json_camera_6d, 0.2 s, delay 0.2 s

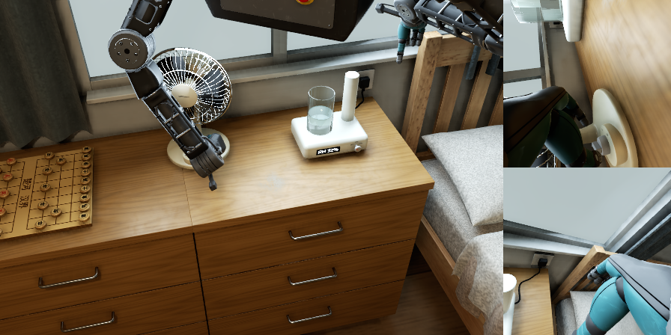R 444 -340 1483, 3 75 66, 44 -60 67, 96, tips 15 -12 123, 21 106 124, 4 106 125, -13 107 122. L -157 -54 1602, -59 1 81, -70 49 -52, 27, tips 15 -17 124, 15 -76 125, 6 -44 75, -10 -40 66. Base. Camera 1078, -3 -75 -66
{"right": {"position": [0.444, -0.340, 1.483], "rotation": [-0.895, -0.271, 0.354, 0.445, -0.597, 0.667], "gripper": 0.096, "thumb": [0.015, -0.012, 0.123], "index": [0.021, 0.106, 0.124], "middle": [0.004, 0.106, 0.125], "ring": [-0.013, 0.107, 0.122]}, "left": {"position": [-0.157, -0.054, 1.602], "rotation": [0.399, 0.873, 0.280, -0.701, 0.487, -0.521], "gripper": 0.027, "thumb": [0.015, -0.017, 0.124], "index": [0.015, -0.076, 0.125], "middle": [0.006, -0.044, 0.075], "ring": [-0.010, -0.040, 0.066]}, "base": [0.000, 0.000, 0.000]}

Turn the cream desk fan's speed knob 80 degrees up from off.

{"right": {"position": [0.444, -0.340, 1.483], "rotation": [-0.895, -0.271, 0.354, 0.445, -0.597, 0.668], "gripper": 0.096, "thumb": [0.015, -0.012, 0.123], "index": [0.021, 0.106, 0.124], "middle": [0.004, 0.106, 0.125], "ring": [-0.013, 0.107, 0.122]}, "left": {"position": [-0.157, -0.054, 1.605], "rotation": [0.396, 0.875, 0.277, -0.707, 0.483, -0.516], "gripper": 0.027, "thumb": [0.015, -0.017, 0.124], "index": [0.015, -0.076, 0.125], "middle": [0.006, -0.044, 0.074], "ring": [-0.010, -0.040, 0.066]}, "base": [0.000, 0.000, 0.000]}
